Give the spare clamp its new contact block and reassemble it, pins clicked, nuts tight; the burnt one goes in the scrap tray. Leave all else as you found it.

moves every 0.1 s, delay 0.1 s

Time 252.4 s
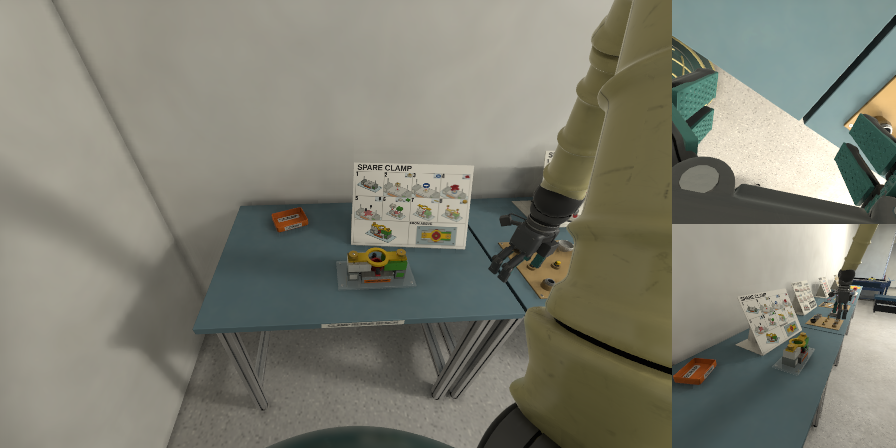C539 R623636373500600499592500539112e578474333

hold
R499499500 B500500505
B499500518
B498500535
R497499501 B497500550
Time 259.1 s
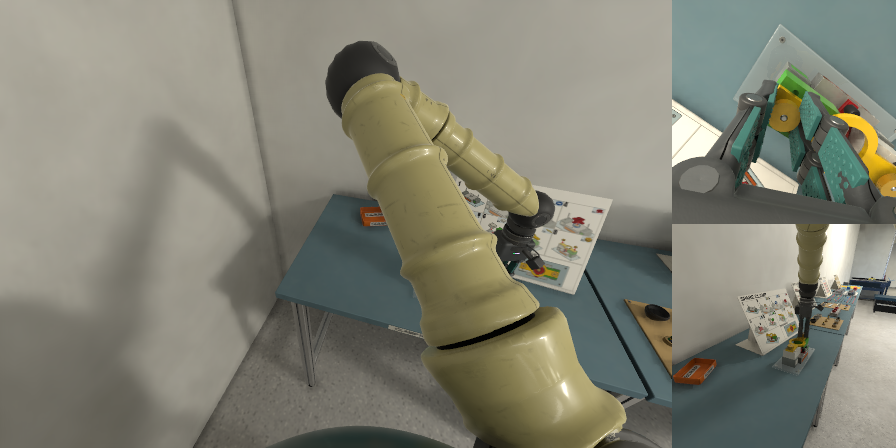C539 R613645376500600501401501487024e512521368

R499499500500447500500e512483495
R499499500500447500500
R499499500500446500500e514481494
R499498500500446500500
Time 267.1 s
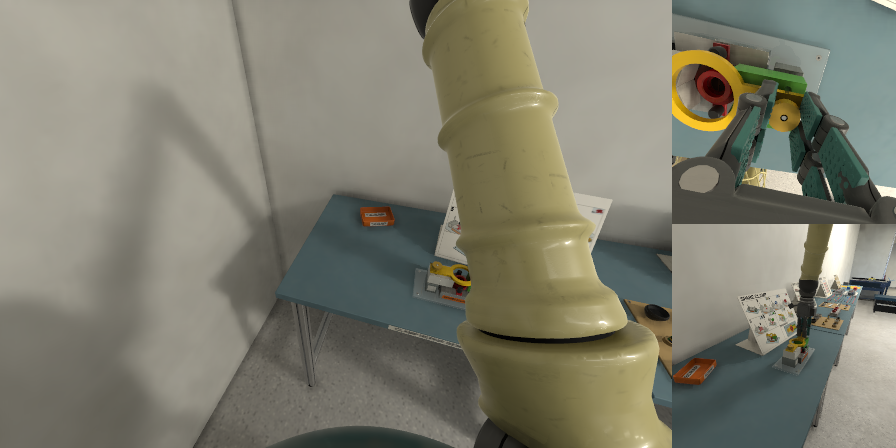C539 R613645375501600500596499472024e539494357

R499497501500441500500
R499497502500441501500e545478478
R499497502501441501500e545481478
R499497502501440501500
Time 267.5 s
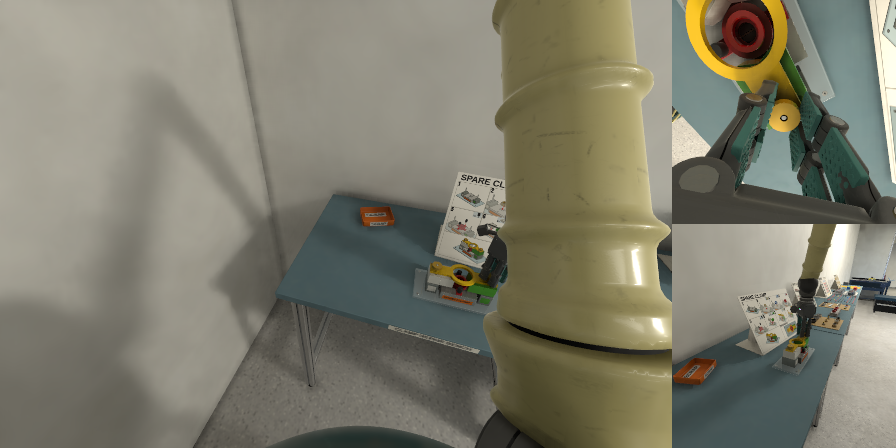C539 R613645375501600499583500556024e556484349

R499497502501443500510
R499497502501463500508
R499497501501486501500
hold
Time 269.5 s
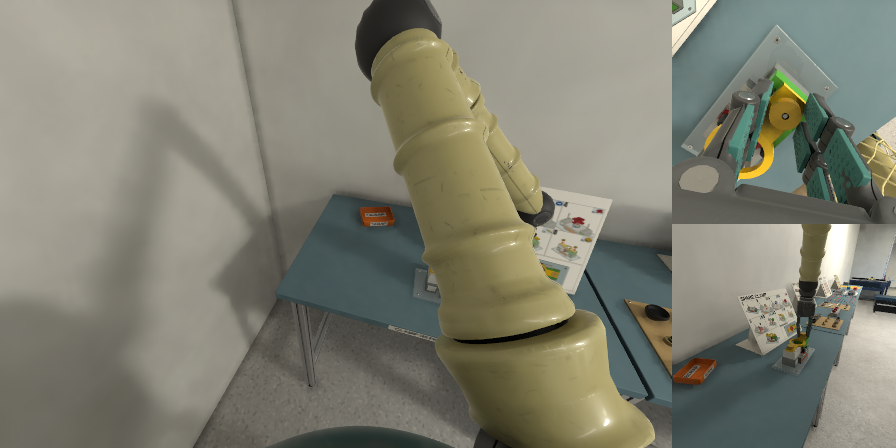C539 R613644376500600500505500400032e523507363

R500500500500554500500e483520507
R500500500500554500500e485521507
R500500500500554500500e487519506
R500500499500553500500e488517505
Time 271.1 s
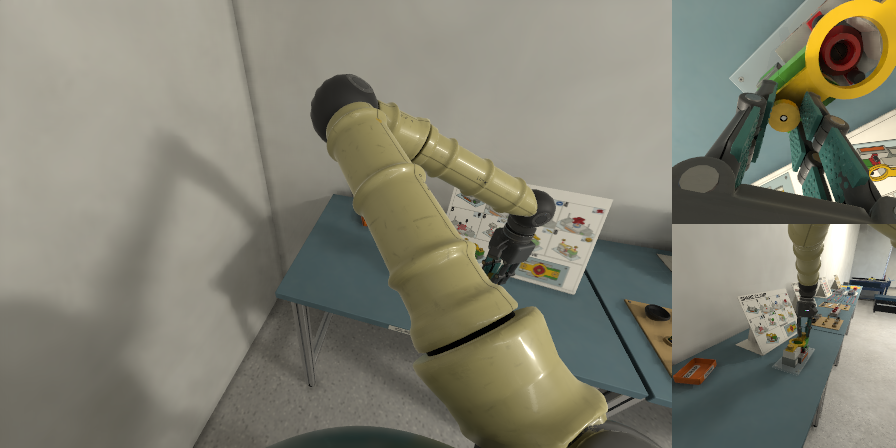C539 R613644376500600500477500597025e506533370

R499500499500500500500
R499500499500500500495
hold
hold
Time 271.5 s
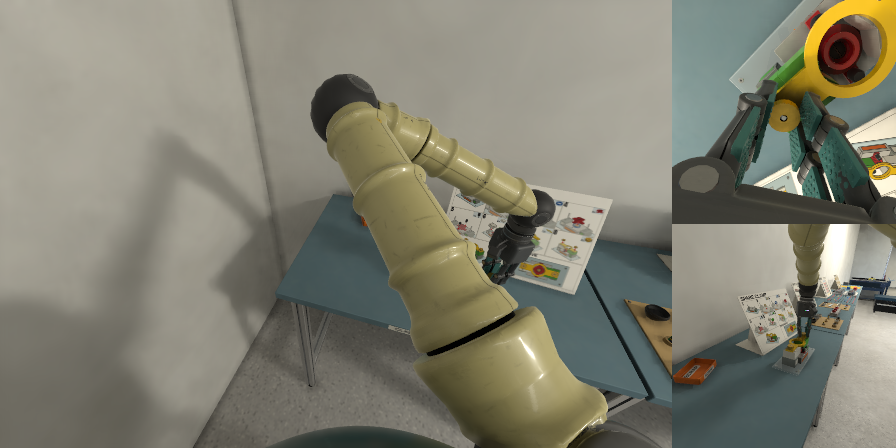C539 R613644376500600500477500597024e505533370

R500500499500479500500e501498500
R500500500500457500500
R499500500500449500500e505489498
R499499500500448500500e505491498
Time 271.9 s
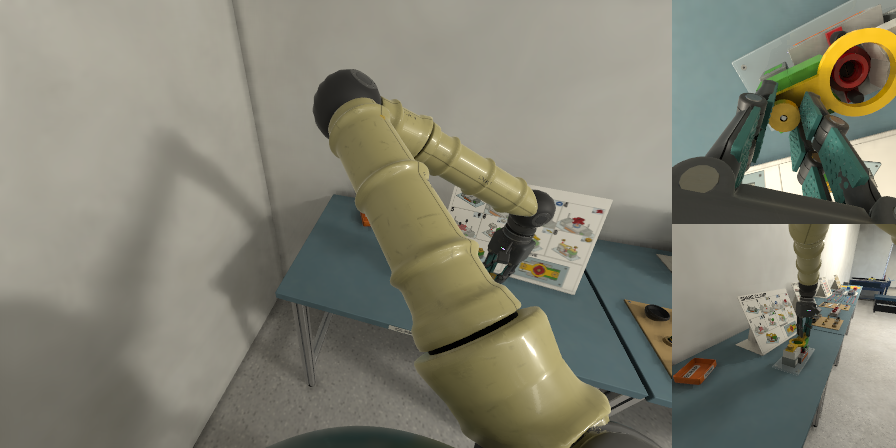C539 R614644376500600500441500580024e507531370

R499499500500448500500
R499499500500449500500e508487497
R499499500500449500500e507488497
R499499500500448500500e508488497
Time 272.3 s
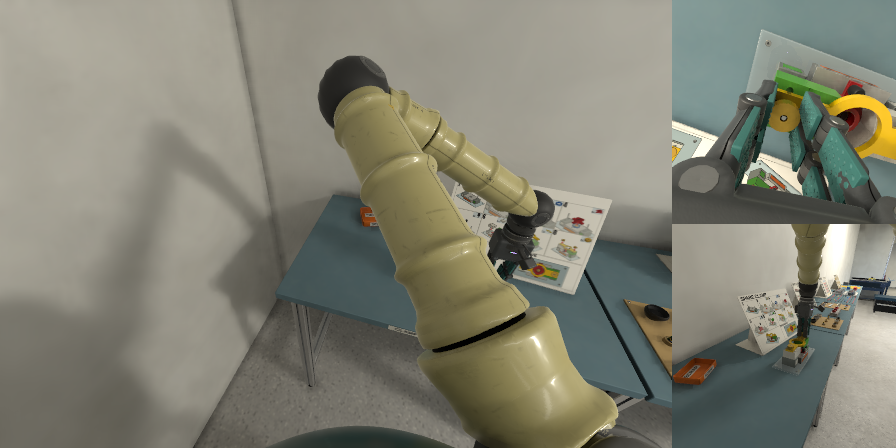C539 R613644376501600500401500517024e509527369

R499499500500448500500
R499499500500449500500e511483495
R499499500500449501500e511485496
R499499500500448501500
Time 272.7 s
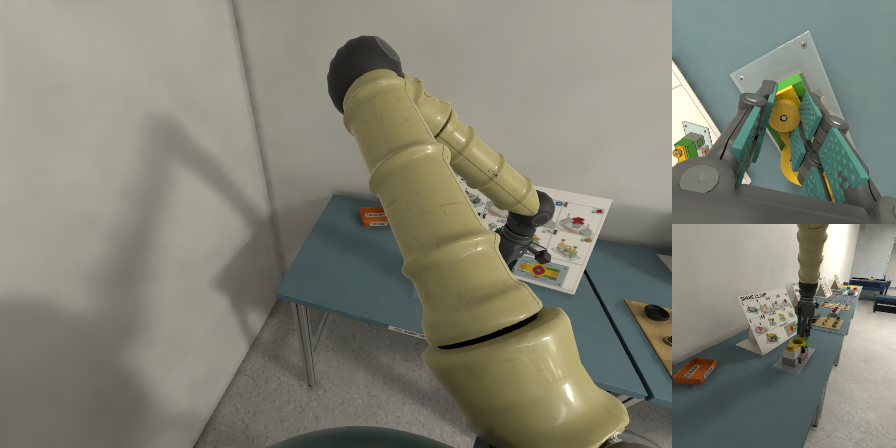C539 R613644376501600500417501444024e513520368

R498499500500447500500e514481494
R498499500500446500500e514480493
R498499501500446501500e517480493
R498499500500446501500
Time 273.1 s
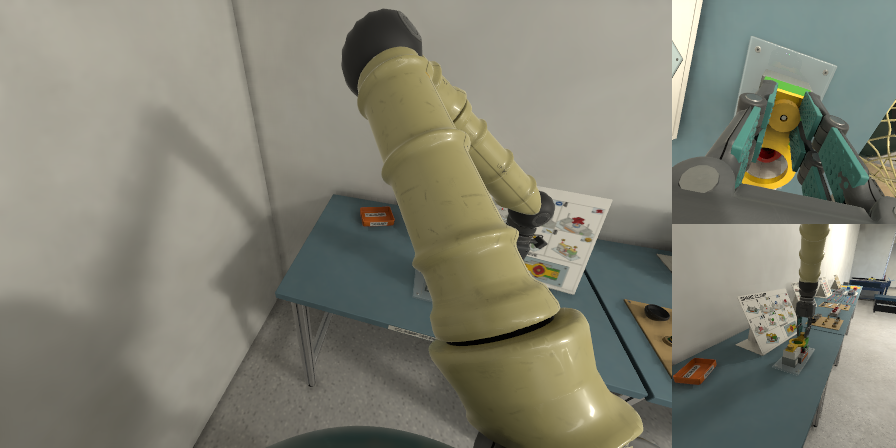C539 R614644376501600500482501402024e518513365

R498499500500446501500e521477491
R498499500500446500500
R498498501500445500500e525476489
R499498501500444501500e528475488
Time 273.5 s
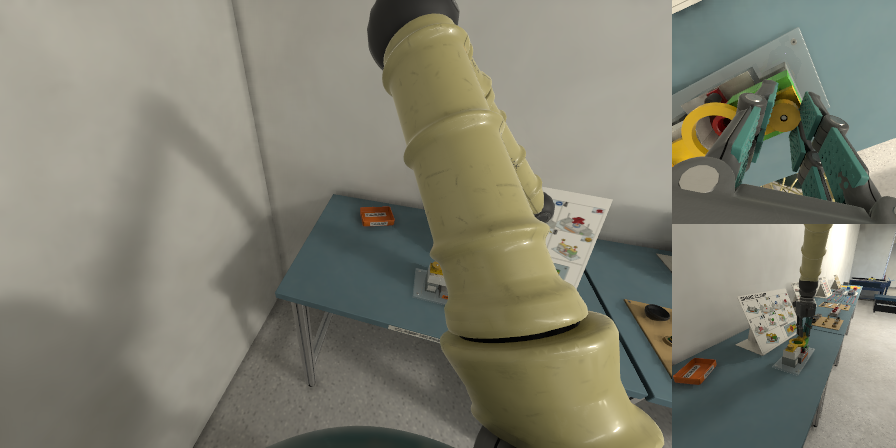C539 R614644376501600500559500419024e527504362

R499498501500443501500
R499498501500442500500e537472482
R499498501500441500500e539472481
R499498501500440500500e542474479
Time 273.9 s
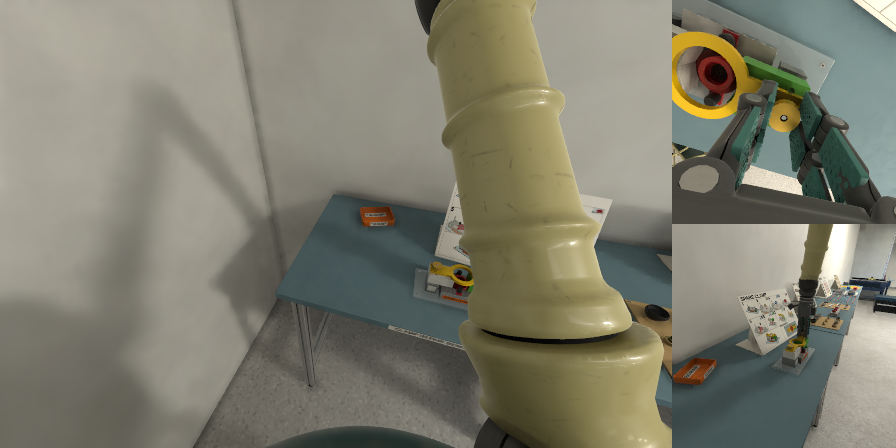C539 R613645376501600500600499491024e540493356

R499497501500440501500e545475477
R499497501501441501500e546478477
R499497501501441501500
R499497502501442500510
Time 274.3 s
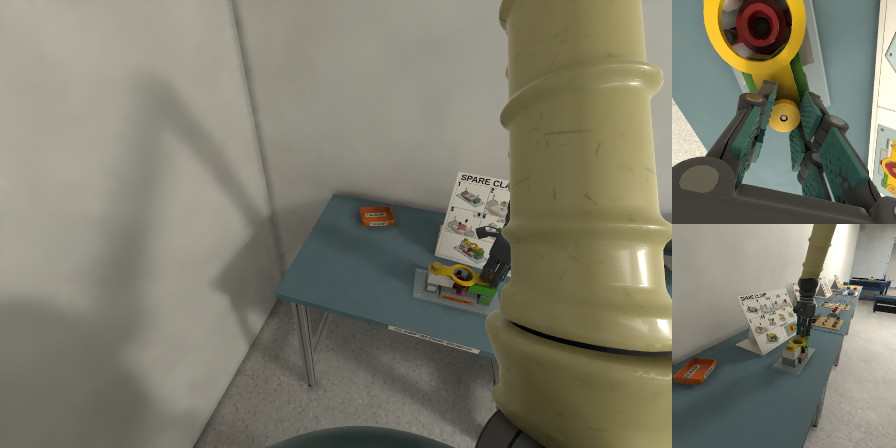C539 R613645375501600500570500571024e558484348

R499497502501461500508
R499497502501484501500
hold
R500500499500502500500
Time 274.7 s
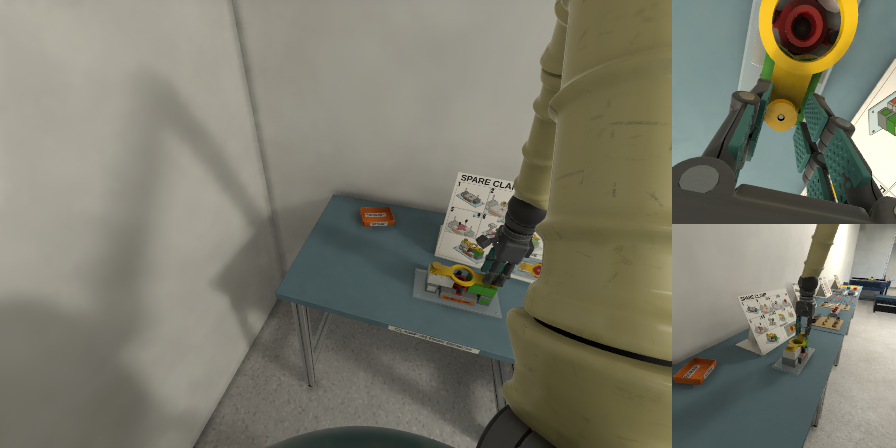C539 R613644376500600500530500595033e570479342

R501500499500520500500e485504507
R500500499500543500500
R499500500500556500500e459514520
R498500500500559501500e455518522
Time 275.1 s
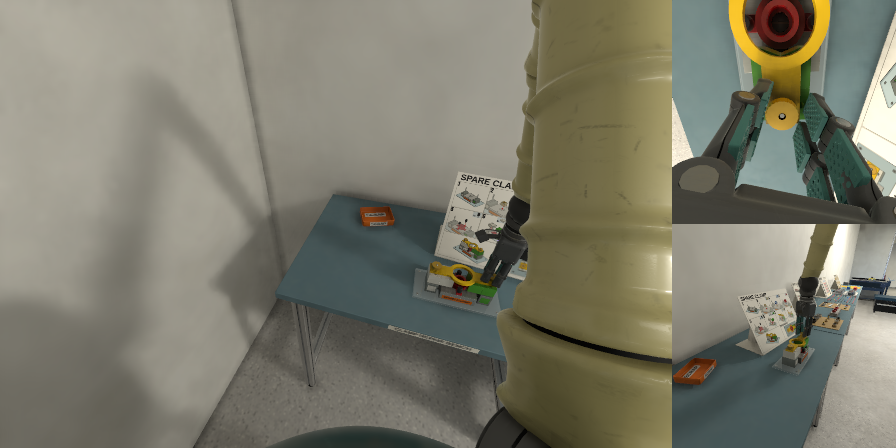C539 R613644375500600500566500575033e564481344

R499500500500559501500
R500500499500559500500e456523521
R500500499500559500500
R499500499500559500500e461527519
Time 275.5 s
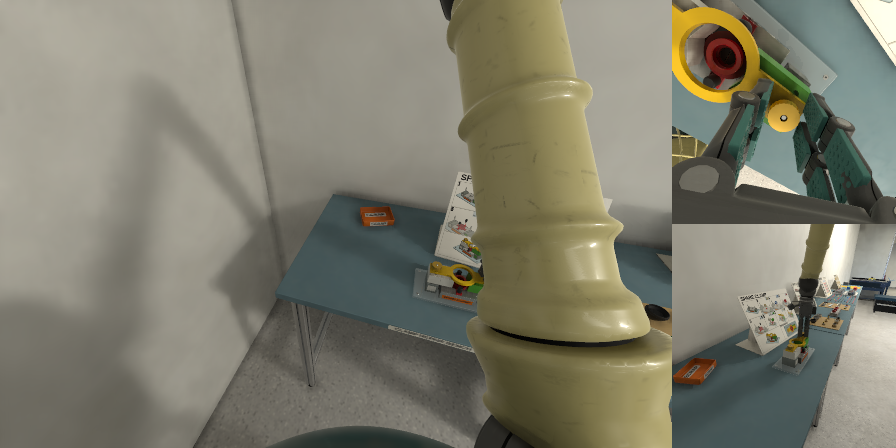C539 R613644376500600500600500496033e545490353

R499500500500558500500e463528517
R500500500500556500500e467527515
R500500499500555500500
R500500499500555500500e477523510
